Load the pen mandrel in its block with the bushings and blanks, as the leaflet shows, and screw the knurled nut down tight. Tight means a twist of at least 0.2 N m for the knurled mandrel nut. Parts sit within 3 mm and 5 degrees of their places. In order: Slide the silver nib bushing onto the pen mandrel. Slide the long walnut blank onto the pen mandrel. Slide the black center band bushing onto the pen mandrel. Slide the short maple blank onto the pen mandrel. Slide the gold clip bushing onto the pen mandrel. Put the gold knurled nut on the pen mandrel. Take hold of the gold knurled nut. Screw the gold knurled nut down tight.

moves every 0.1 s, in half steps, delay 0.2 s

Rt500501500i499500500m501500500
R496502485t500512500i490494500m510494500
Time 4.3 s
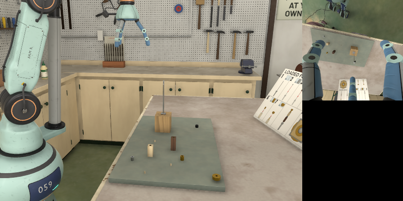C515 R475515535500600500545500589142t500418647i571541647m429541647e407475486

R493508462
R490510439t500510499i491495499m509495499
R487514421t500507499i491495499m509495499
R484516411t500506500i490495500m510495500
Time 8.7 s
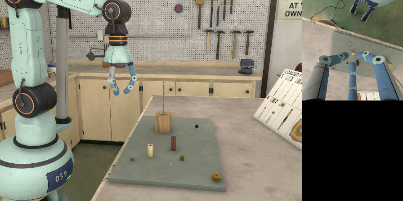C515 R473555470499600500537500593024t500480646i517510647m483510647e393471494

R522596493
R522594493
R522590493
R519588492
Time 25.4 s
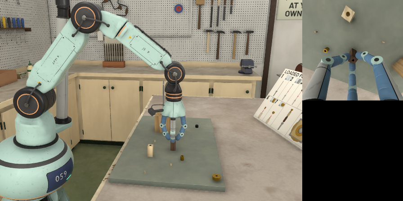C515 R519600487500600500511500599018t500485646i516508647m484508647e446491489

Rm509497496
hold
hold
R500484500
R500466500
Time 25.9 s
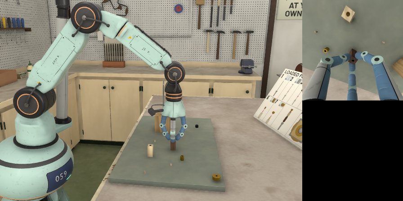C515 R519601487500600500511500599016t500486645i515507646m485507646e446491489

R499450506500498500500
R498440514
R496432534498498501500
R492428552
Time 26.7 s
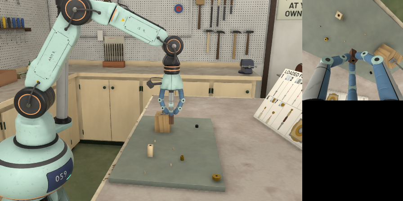C515 R517573501499600499509501600016t500486645i515507646m485507646e436484495

R489424564500498503500
R491424566i490498496
R492426565
R491424566501498502500
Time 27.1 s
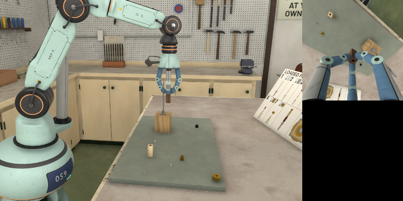C515 R516558514498600498508502600016t500486645i515507646m485507646e433482498

R491428563500498503500m509497496
R491432560500498503500
R494438553
R493450543501498502500
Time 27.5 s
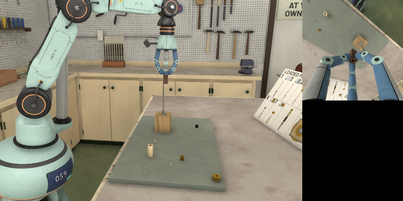C515 R514542528497600498507503600016t500486645i515508646m485507646e433482502

R495476532t500503498m510498496
R497496522
R500504510
R500506503
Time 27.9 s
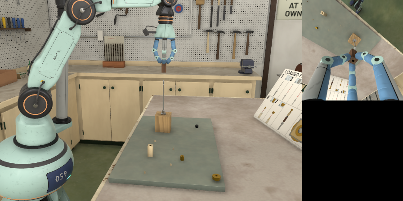C515 R512533537497600498506502600016t500486645i515508646m485508646e435484507

R500504500
hold
hold
hold
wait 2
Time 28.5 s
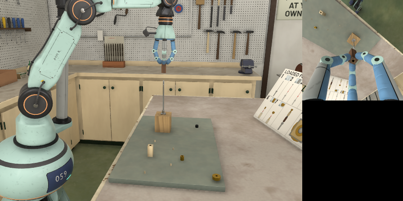C515 R512534538497600498506502600016t500486645i515508646m485508646e435484507

hold
R498498504507500499500
R498498507512500499500i490497495
R498498504
R501500502503502500500
R501500502
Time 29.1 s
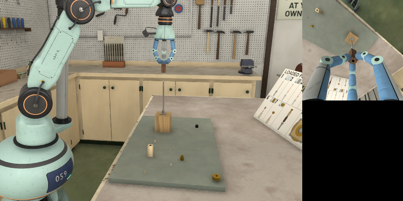C515 R512534539497600503506497600016t500486645i515507646m485508646e434483506

hold
hold
hold
R500510500500498497500t500502499
R500520500i490498496
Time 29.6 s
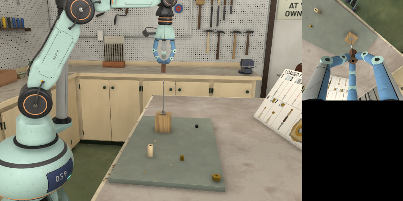C515 R512534539497600504506496600016t500486645i515507646m485508646e434483506

R499524498
R500526497499500498500
R500526500
R500524500
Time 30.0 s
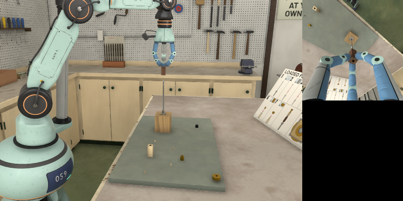C515 R512537539498600504505496600016t500486645i515508646m485508646e433482505

R500518500
R500514500
hold
R500502500
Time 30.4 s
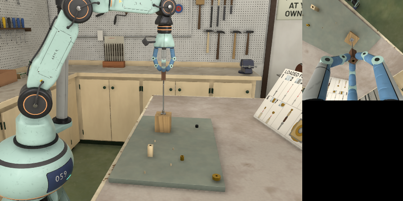C515 R512543539499600503505497600016t500486645i515508646m485508646e432482505

hold
hold
hold
R500508500
R500514500
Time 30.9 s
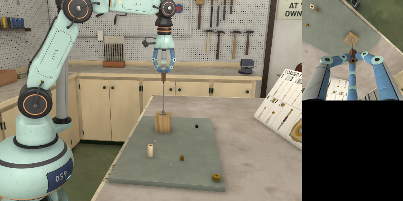C515 R512544539499600503505497600016t500486645i515508646m485508646e432482505

R500516500i489498495
R500516500
R500514500
R500510500
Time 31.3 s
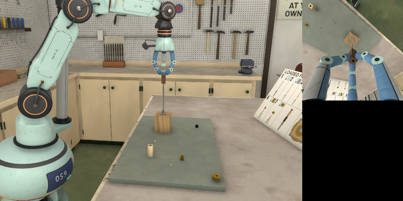C515 R512547539499600503505497600016t500486645i515508646m485508646e432482505

hold
Ri490498496
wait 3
R500522500
R500542500
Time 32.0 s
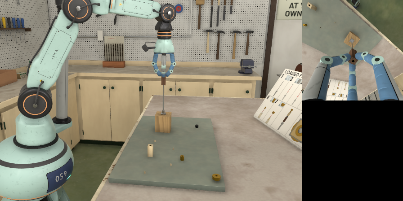C515 R512548539499600504505497600016t500486645i515508645m485508646e432482505

R503558500t500503499i492496496m510496495
R503566500
R500570500m509497496
R500564500i491498496
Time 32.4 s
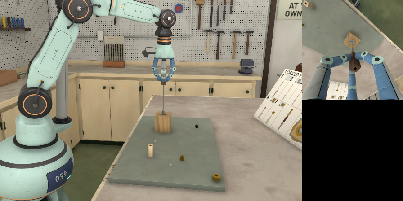C515 R512555539499600504505496600014t500487644i515507645m485506646e433483505

R500560500
R500554500i490499497m509498497
R500542500
R500528500
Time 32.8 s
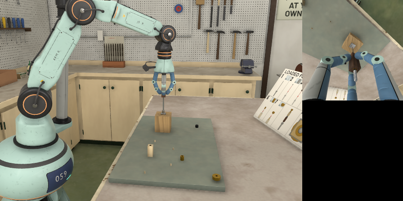C515 R512572539499600503505497600014t500487644i515506645m485506645e436485506

R500514500
Ri490498496m510498496
hold
R500500500
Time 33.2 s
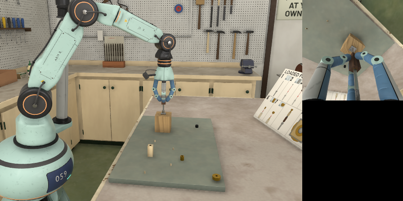C515 R512577539499600503505497600014t500487644i515507646m485506646e437485506

Rt500501499i493499497m507499497
Rt500501500i497499499m503500499
Rt500499500i501501500m499501500
Rt500497500i503502500m497502500
Rt500495500i504503500m496502500
Rt500495500
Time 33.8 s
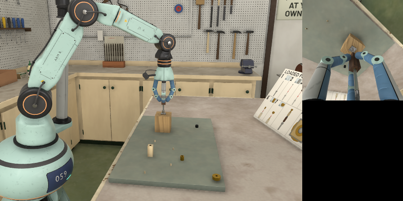C515 R512577539499600503505497600018t500486644i517507646m483507646e437485506

Rt500495501m498502500
Rt500496501i501502500m499503500
R500496500t500496501
R500474500t500497501
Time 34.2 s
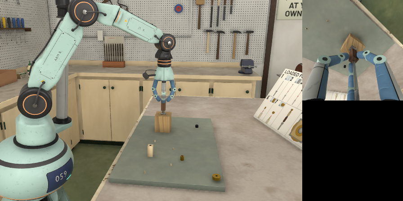C515 R512577539499600503505497600026t500481645i520510646m480509646e437485506

R500448500
R500424500t500498501m500501500
R498410501t500499501i501501501
R500400500500498500500
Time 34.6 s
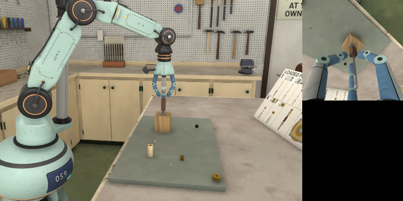C515 R512566539499600504505497600030t500477646i520511646m480511646e435483505

R507404502
R531448506500500500500
R557500511
R570546514498500501500
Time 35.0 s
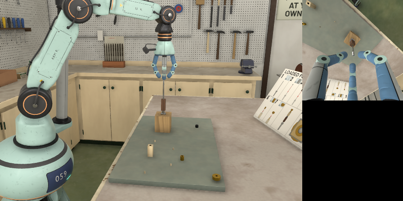C515 R515548539500600504505496600031t500477647i521512647m480512646e435483506

R568574515497500500500
R565586512
R565588512
R565586512499500498500
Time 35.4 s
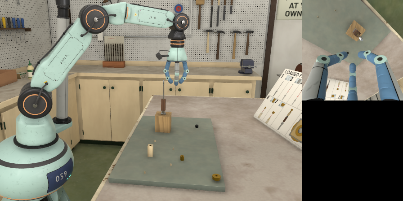C515 R530562542499600502505498600031t500477647i521512647m480512646e449495511

R565588512
R564588513498500497500
R561582513
R549578510
